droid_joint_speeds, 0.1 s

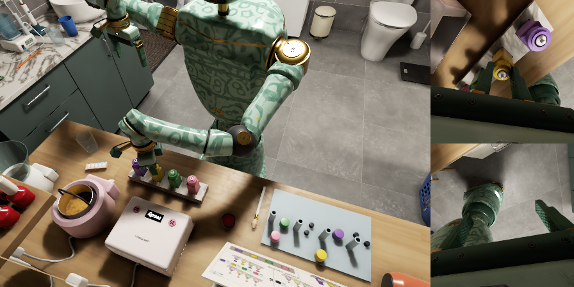R joints 148 74 -98 141 -99 129 -156, 289 -282 284, 0 0 -100, 0 -100 0, 110. L joints 82 2 -67 75 114 -133 -113, 534 -15 95, 1 0 -100, -73 -68 -1, 29. Torso joints 253. Base. Camera 792 431 805, -50 -36 -79, -54 84 -4

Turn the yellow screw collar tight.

[0.00, 0.01, 0.00, 0.00, 0.00, 0.01, -0.01, 0.00, 0.00, 0.00, -0.01, 0.00, 0.00, 0.00, 0.00, 0.83, 0.000, 0.000, 0.000, 0.00]
